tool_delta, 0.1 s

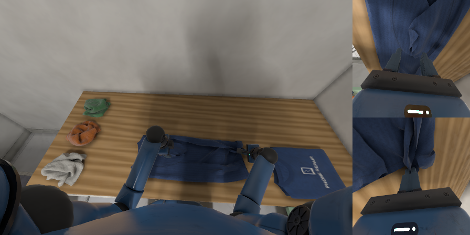R 415 821 331, 2 90 44, -1 -44 90, 3. L -40 733 303, 20 98 9, 4 -10 99, 51. Base. Head 3 54. Camera 1651, 0 81 58, 100 0 0

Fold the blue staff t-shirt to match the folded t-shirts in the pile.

R499500499506500500528 L500500500 B500500500 E500500
